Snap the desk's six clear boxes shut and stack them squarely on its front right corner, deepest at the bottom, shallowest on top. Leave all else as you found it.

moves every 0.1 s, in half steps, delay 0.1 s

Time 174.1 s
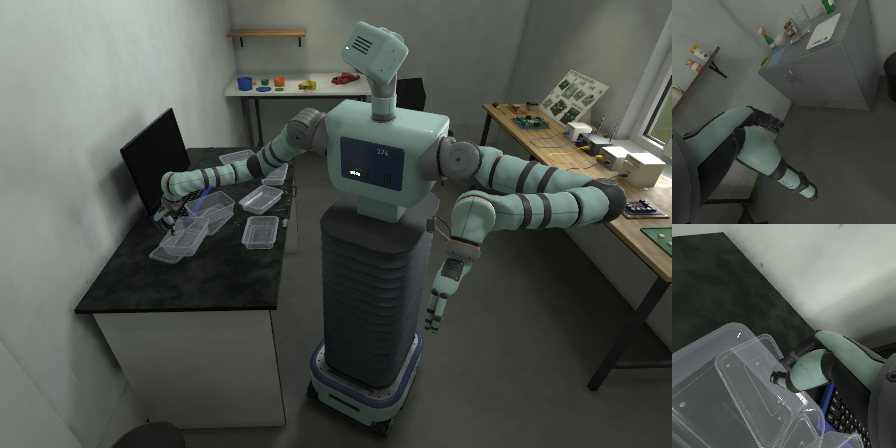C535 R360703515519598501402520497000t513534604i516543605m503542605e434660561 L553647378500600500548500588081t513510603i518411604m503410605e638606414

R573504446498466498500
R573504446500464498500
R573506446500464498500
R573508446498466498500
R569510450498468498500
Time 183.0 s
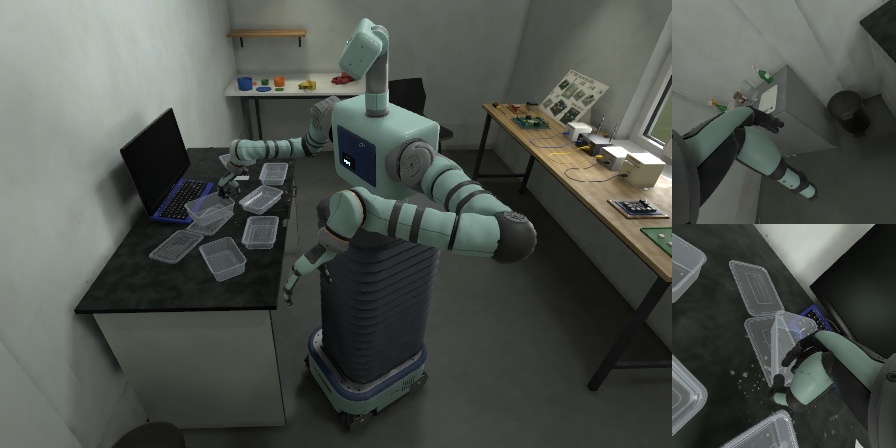C535 R403697574518598498402518492007t514526590i515553592m505536563e481661614 L482647395500600500587500550081t513510603i518411604m503410605e573606381

B498497458
B499498469
B499499482
hold
hold
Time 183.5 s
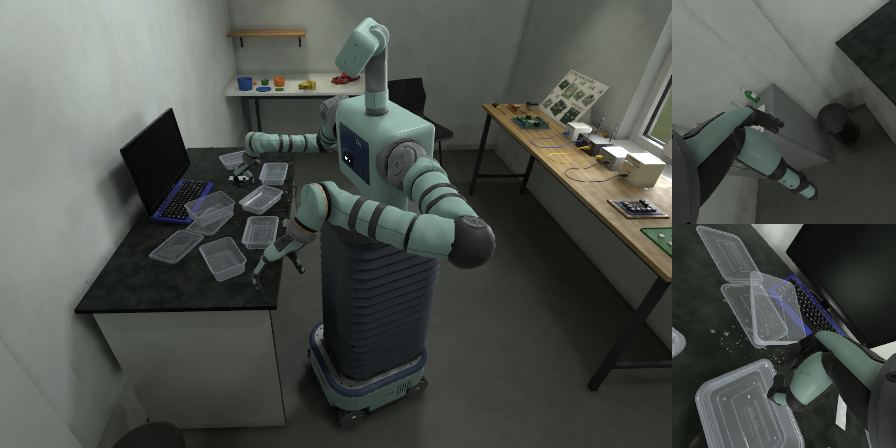C535 R410697588518598496402518501007t514526590i515553592m505536563e491661620 L471647402500600500591500541081t513510603i518411604m503410605e560606379

R497496488500502502500 B500500500
R488498475498506502500
R475500458498508504500
R466500440498512506500
R457500421498516508500
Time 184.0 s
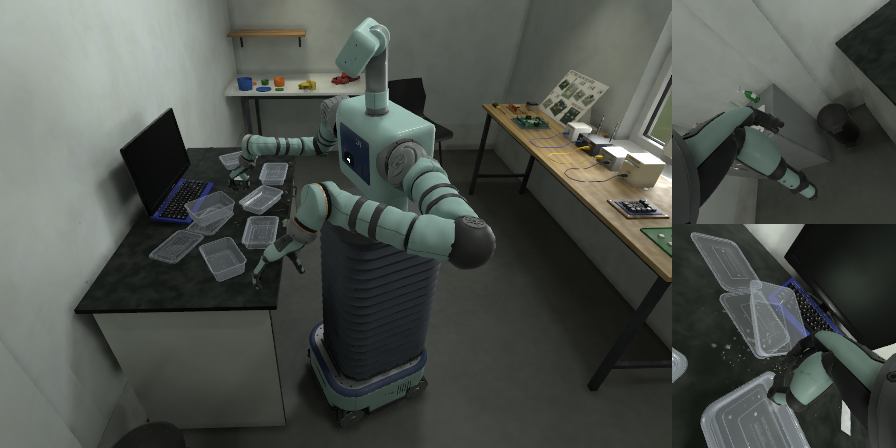C535 R404697579515599494401515508007t514526590i515553592m505536563e485664615 L471647402500600500591500541081t513510603i518411604m503410605e560606379

R451500413495518510500
R449500411495518510500
R450500409497518510500
R450502409497518510500
R449506411497518510500
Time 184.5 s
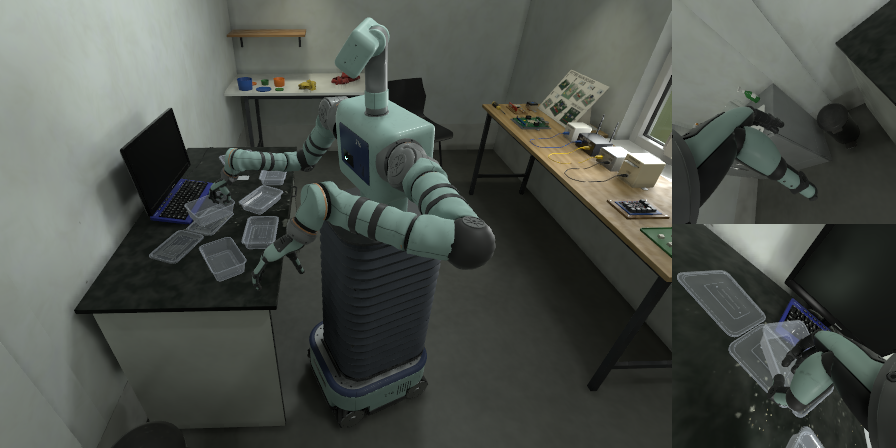C535 R388699551504599489404507526007t514526590i515553592m505536563e469672594 L471647402500600500591500541081t513510603i518411604m503410605e560606379

R449516411497518510500
R451524413497518510500
R453532417497518510500
R455538419497516510500
R460536429499514510500
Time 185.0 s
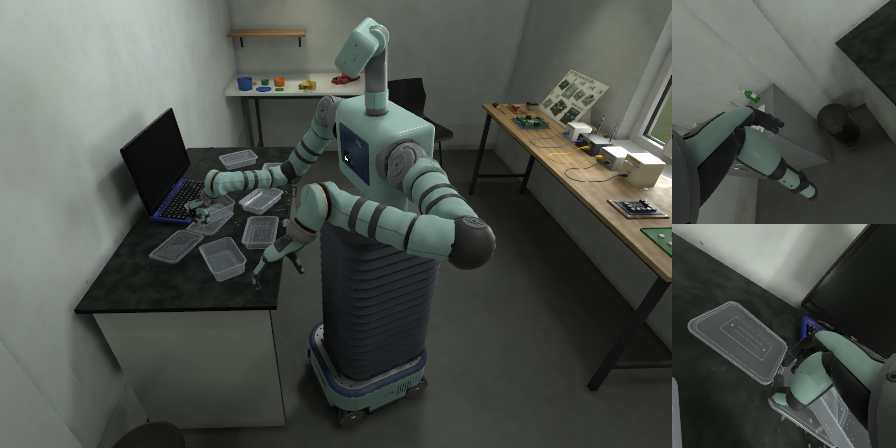C535 R374707529496599488409501541007t514526590i515553592m505536563e457672571 L471647402500600500591500541081t513510603i518411604m503410605e560605379

R468532442500512508500
R478524461498508506500
R489514477498504504500
R497504492
R500498502500500502500
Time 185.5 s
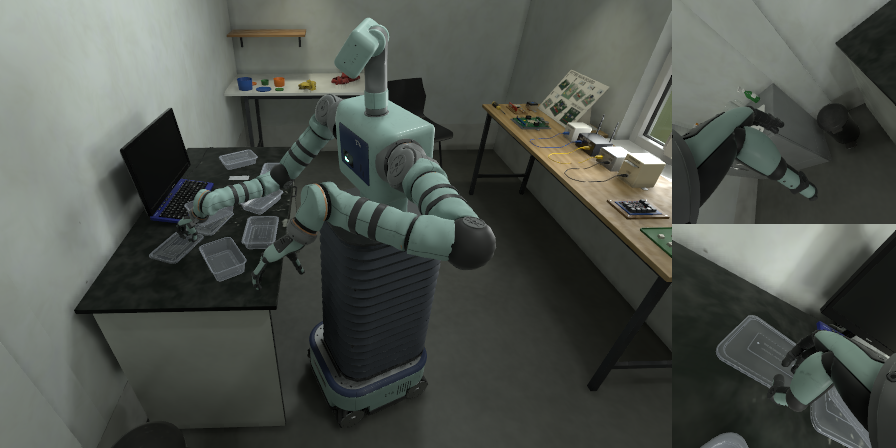C535 R368712519491599488412498547007t514526590i515553592m505536563e453669560 L471647402500600500591500541081t513510603i518411604m503410605e560605379

R502498504
hold
hold
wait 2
R500508502
R500520504
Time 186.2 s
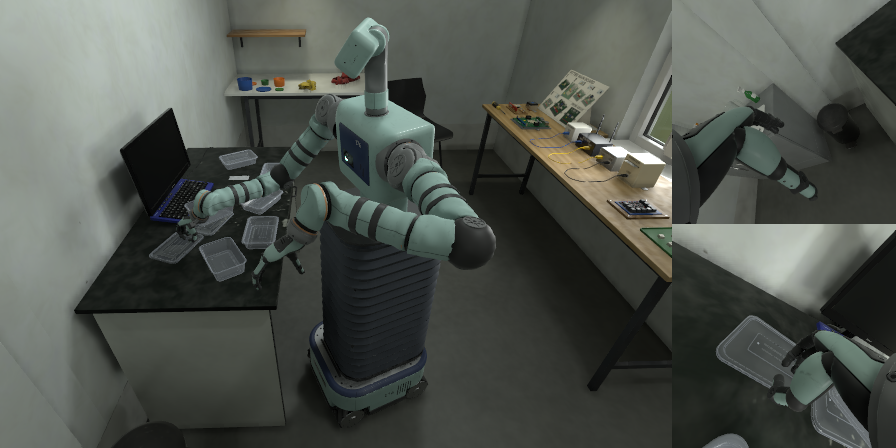C535 R368714519490599488412497547007t514526590i515553592m505536563e453669560 L471647402500600500591500541081t513510603i518411604m503410605e560605379

R502530504
R502536502
R500530502
R502520502
R502510502
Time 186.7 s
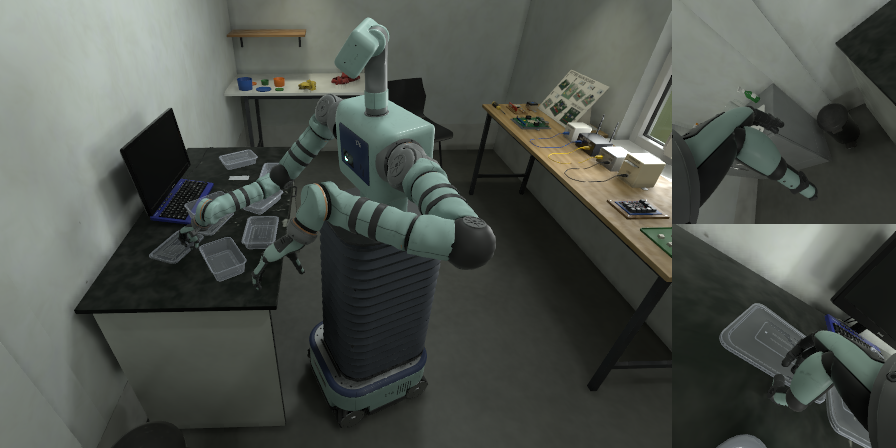C535 R368722519490599488412497547007t514526590i515553592m505536563e453669559 L471647402500600500591500541081t513510603i518411604m503410605e560605379

R502504502
hold
hold
Rt500504500i500495500
hold
hold
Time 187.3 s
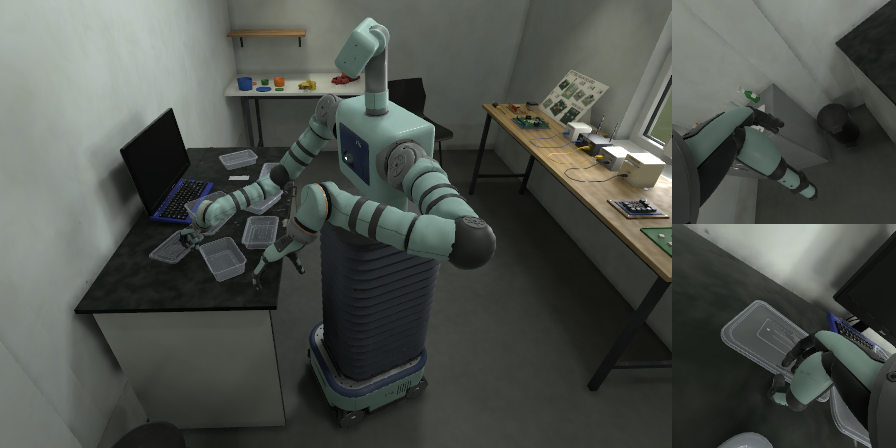C535 R368723519490599488412497547003t514528590i515550591m505536563e453668559 L471647402500600500591500541081t513510603i518411604m503410605e560605379

Rt500503500i500495500
hold
Rt500502500i500496500
Rt500499500i500499500
Rt501501499i501498499m500500499
Rt501502498i501497498m500500497
Rt501504498i501496498
Rm500500497
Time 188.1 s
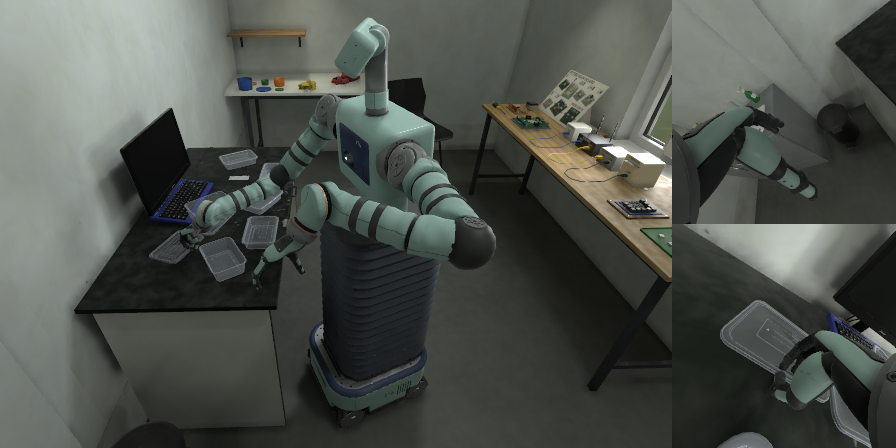C535 R368723519490599488412497547000t515530590i516546591m505536560e453668559 L471647402500600500591500541081t513510603i518411604m503410605e560605379

Rm500500497
hold
Rm500500497
hold
Rm500501498
R500496500
R502492500
R502484502m500500501e496496506
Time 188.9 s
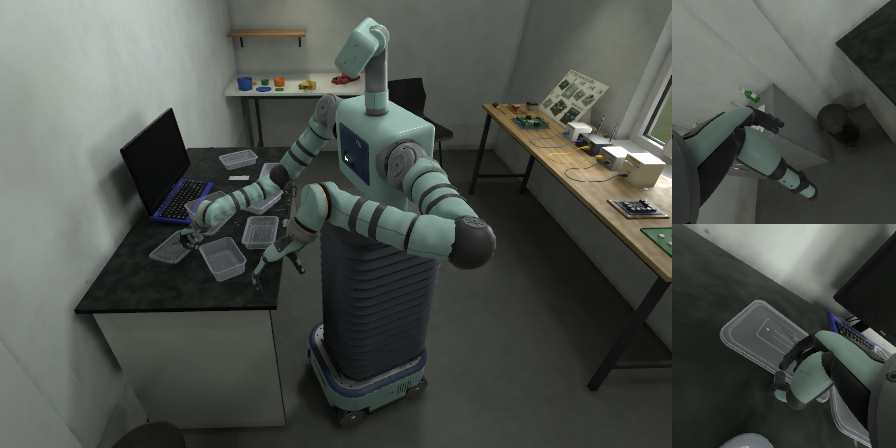C535 R368722519490599488412497547000t515530590i516546591m505537555e453669559 L471647402500600500591500541081t513510603i518411604m503410605e560605379

R504476502t500503499i500497499e497498510
R510466501500496500500i500498499
R518458497500490500500
R526450496500486500500
R537450492500480498500i500497498m500500499
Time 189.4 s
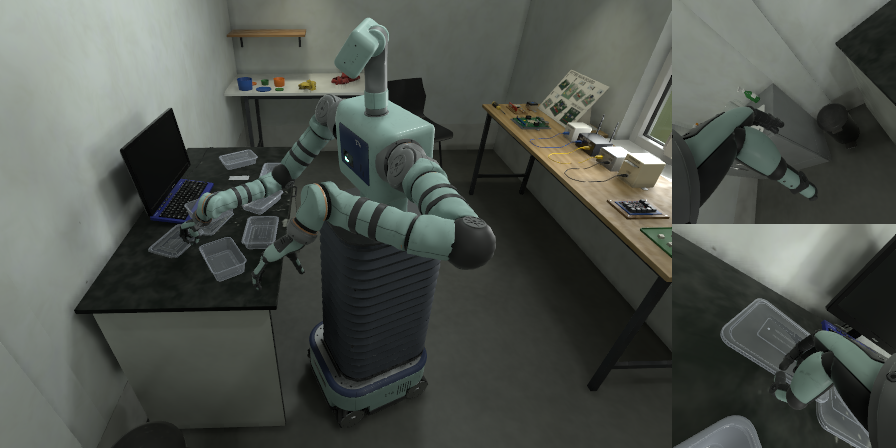C535 R372713518491599487409497541000t515530590i516546592m505537556e455670563 L471647402500600500591500541081t513510603i518411604m503410605e560605379

R547452487500474498500t501503499
R555458485500470498500t501504499i501496498
R559466486500468498500e520510533
R561474484500466496500e518508535
R563484482500464496500m500500501e518508531
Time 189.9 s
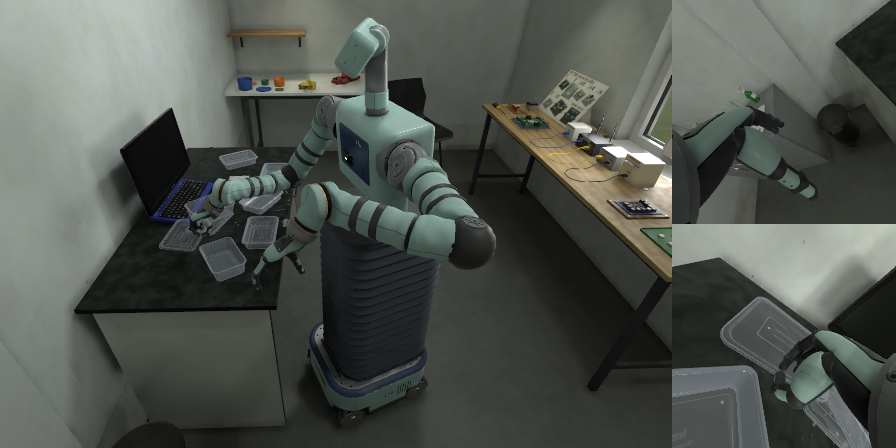C535 R387703514496599486401498513000t515530591i516546592m505537555e461674572 L471647402500600500591500541081t513510603i518411604m503410605e560605379

R565488484500464496500e518506531
R563490484500464498500
R563494482500464498500
R563496482500466496500
R559496484500468496500
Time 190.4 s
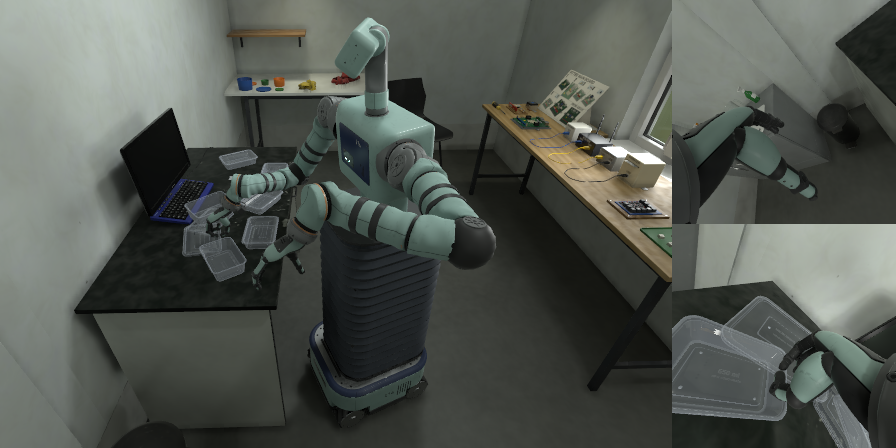C535 R405701509503599487402500479000t515530591i516546592m505537556e467676580 L471647402500600500591500541081t513510603i518411604m503410605e560605379

R553500487500470498500
R545502489500476498500
R535502492500482498500
R522502493500486498500
R512502497t500503498
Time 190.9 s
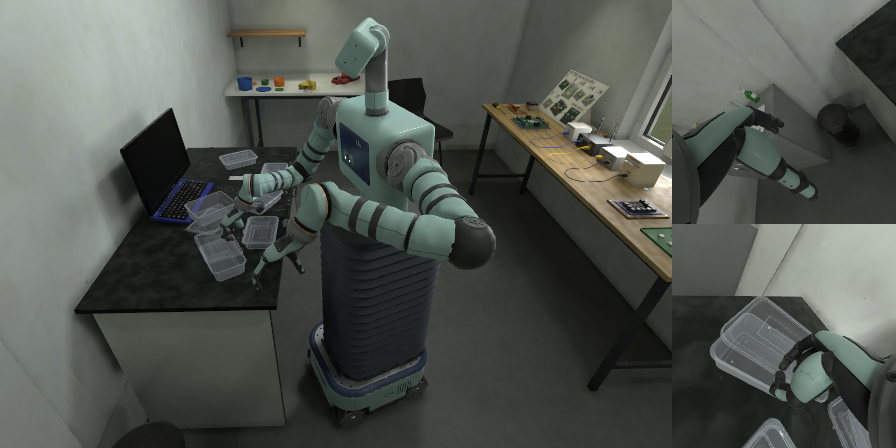C535 R416702505507599488409501459000t515530591i516546592m505537556e469676584 L471647402500600500591500541081t513510603i518411604m503410605e560606379

R506500500500496500500t500502499i500497498
R504498500498498500500
hold
hold
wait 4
R502504502500500498500
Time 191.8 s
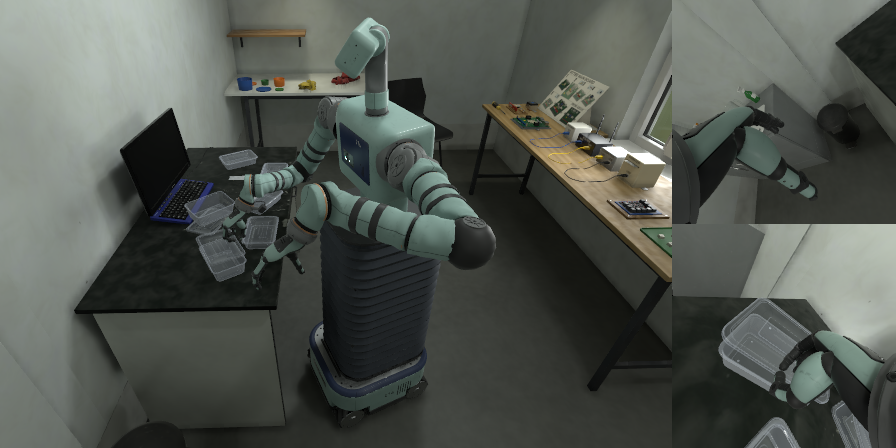C535 R417702505507599488409501458000t515530591i516546592m505537556e469676584 L471647402500600500591500541081t513510603i518411604m503410605e560606379

R500512502502498498500
R500520502502498496500
R502526502500498496500
R502524502500498498500
R500518502502498498500
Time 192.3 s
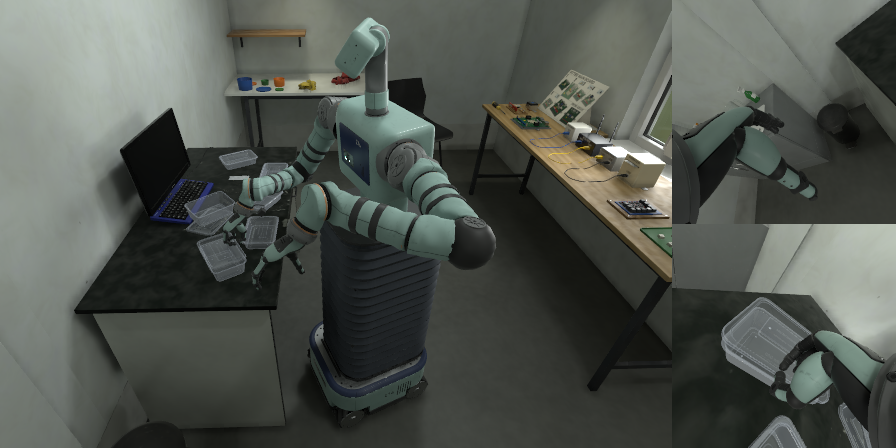C535 R417708505510599489410504457000t515530591i516546592m505537556e469676584 L471647402500600500591500541081t513510603i518411604m503410605e560606379

R500510502
R502506502
R502504502
hold
hold
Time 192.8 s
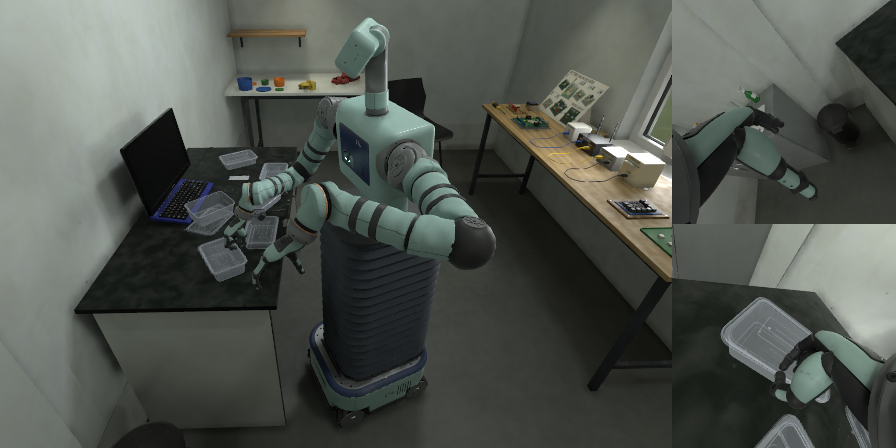C535 R417711505511599490410505456000t515530591i516546592m505537556e469676584 L471647402500600500591500541081t513510603i518411604m503410605e560606379

hold
Rt497493504i500501500
Ri500501500
Rt497493504i500501500
Rt497494503i500499500
Rt498496503i500499500
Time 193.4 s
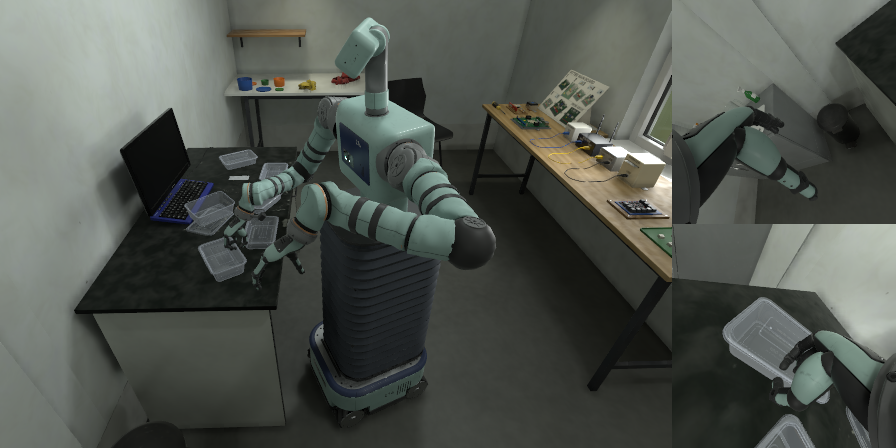C535 R417711505511599490410505456006t512523595i516547592m505537556e469676584 L471647402500600500591500541081t513510603i518411604m503410605e560606379

Rt498497503
Rt499497503
Rt499497502
Rt499497502
hold
Rt499498501
hold
R502498500498500502500t500499501
R502498500496500508500
R502498502493502516500
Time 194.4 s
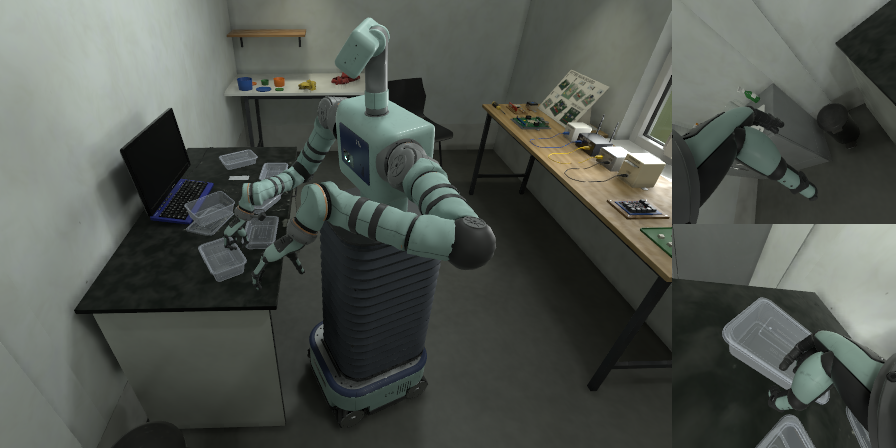C535 R417711505510599489410504456013t509516600i516546592m505537556e470676585 L471647402500600500591500541081t513510603i518411604m503410605e560606379

R502498504489502523500
R504498504486502527500t500499500
R504496502489502523500
R502494500493502516500
R498490498496502508500
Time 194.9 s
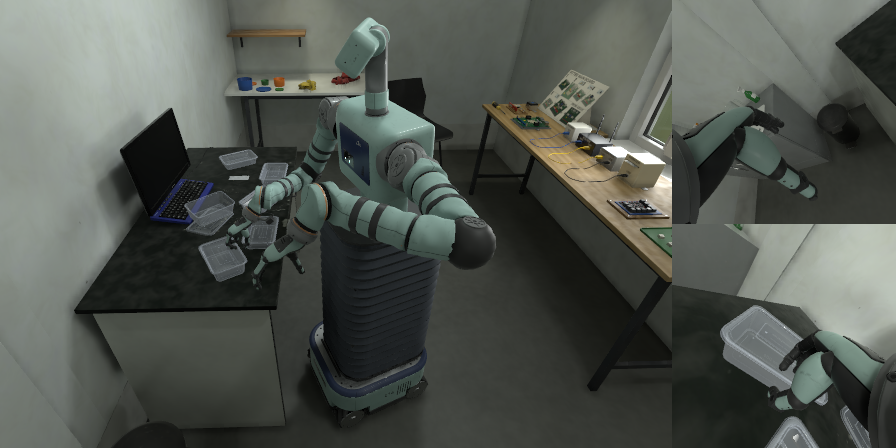C535 R416710505489597480411481458014t509515600i516546592m505537556e478678589 L471647402500600500591500541081t513510603i518411604m503410605e560606379

R498484500t499499501e492496501
R498472500502498498500t498498501
R500466500508496493500t498497501
R498470498515496487500t498497501
R496478496521494481500
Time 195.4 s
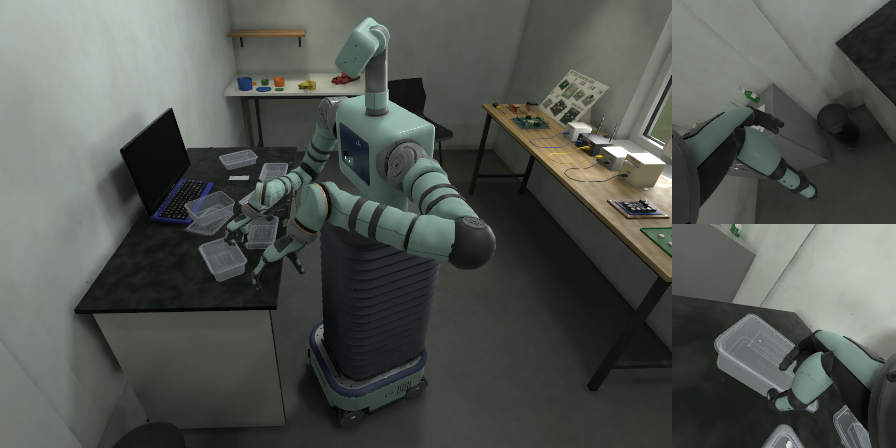C535 R416705504491598483411484457016t507513601i516546592m505537556e473677587 L471647402500600500591500541081t513510603i518411604m503410605e560606379

R496480496524490475500t499498501
R496480496524490475500
R496482494524490475500t499499501
R498482496523492477500t499499500
R498484498519494481500t499499500
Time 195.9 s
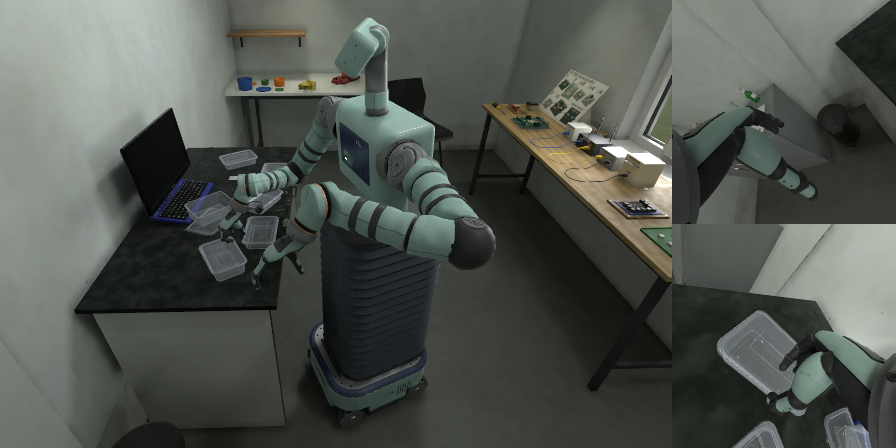C535 R415700503514599505415514449019t506510603i516546592m505537556e460673576 L471647402500600500591500541081t513510603i518411604m503410605e560606379

R498488498515494487500t499499500
hold
R502496502502500498500
hold
hold
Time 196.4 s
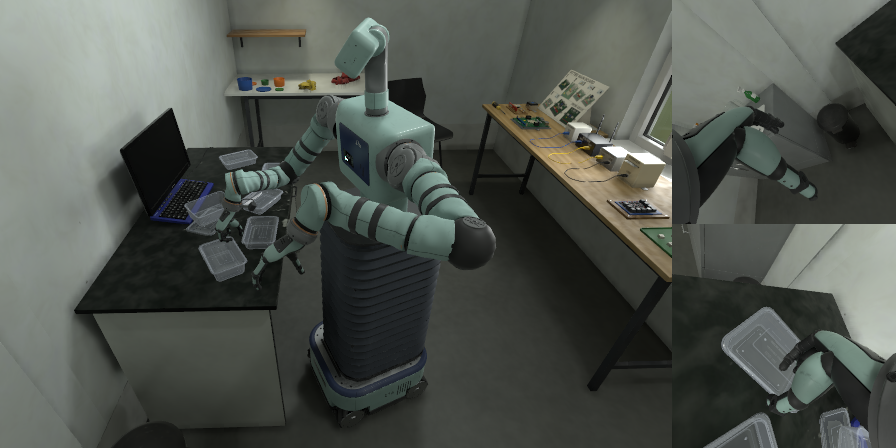C535 R415699503522597514418526448020t505509603i516546592m505537556e457671572 L471647402500600500591500541081t513510603i518411604m503410605e560605379

hold
Rt501498501i499504504m500500503
Rt503493502i498517513m499498517
Rt504486501i500533514m498517540
Rt505484500i502537508m497546545
Rt505488499i503527500m499548532
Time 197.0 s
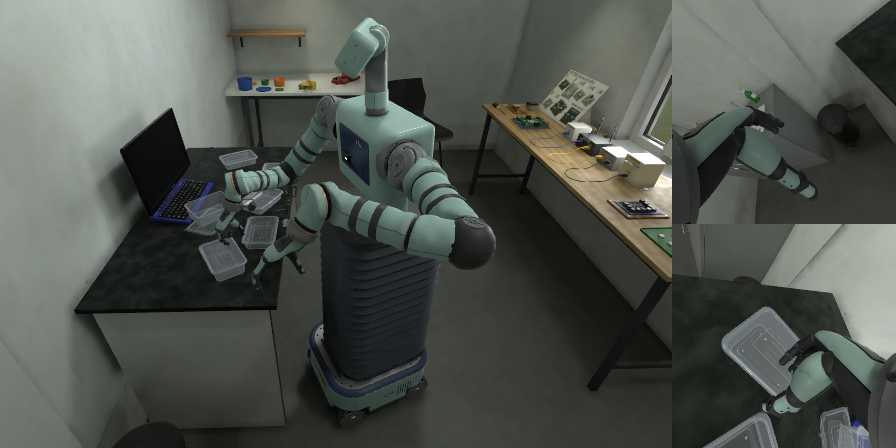C535 R415699503522597514418526448052t508497604i515576607m504548594e457671572 L471647402500600500591500541081t513510603i518411604m503410605e560605379

Rt505493499i503511498
Rt503497499i502504498m501516500
Rt501498500m500510500
hold
hold
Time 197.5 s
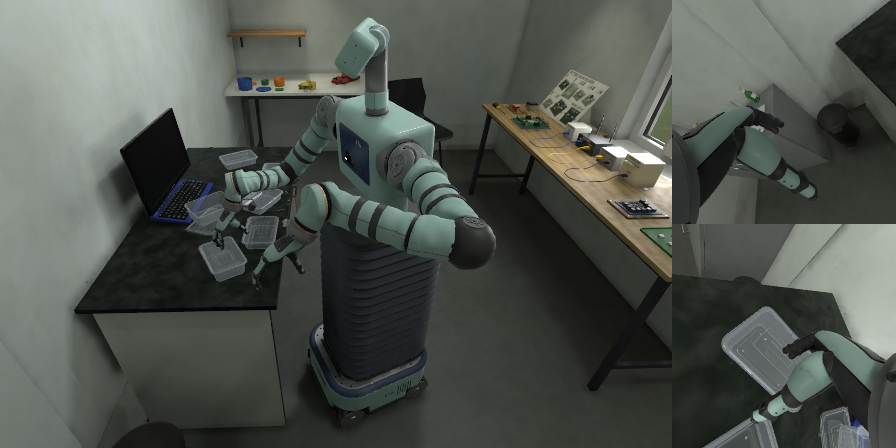C535 R415699503522597514418526448081t513490603i517585606m503588605e457671572 L471647402500600500591500541081t513510603i518411604m503410605e560605379

R502514500
R502528500
R504528500500502500500
R502524502
R502520502
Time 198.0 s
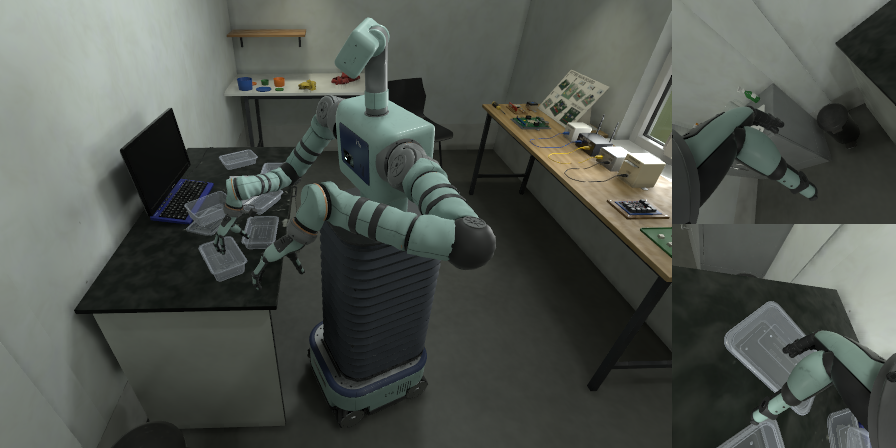C535 R415704503521597514418525449081t512490603i518585605m503588605e459672573 L471647402500600500591500541081t513510603i518411604m503410605e560605379

R504522504
R502524504m500502501
hold
R502510504m501502502
R504498504i500505498m501503502
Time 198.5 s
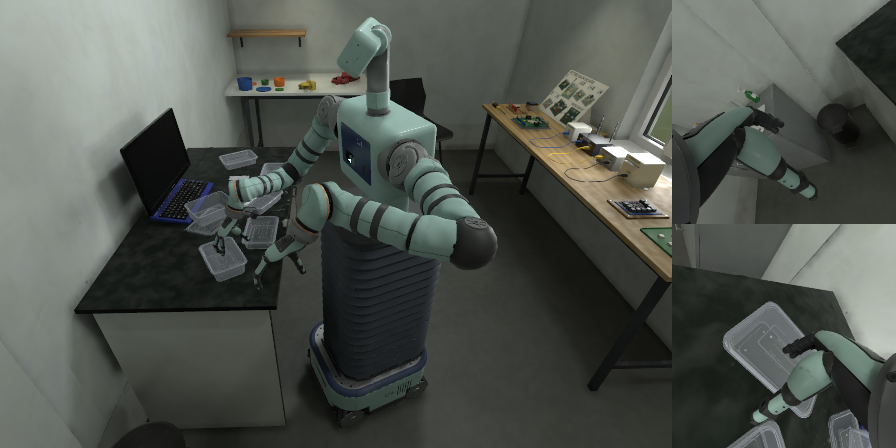C535 R415705503519597513417523449081t512489603i518585605m503587604e459673573 L471647402500600500591500541081t513510603i518411604m503410605e560606379

R502482504m501504502
R502468504i500504499m501504501
R502472502m500501500
Rm500499499
hold
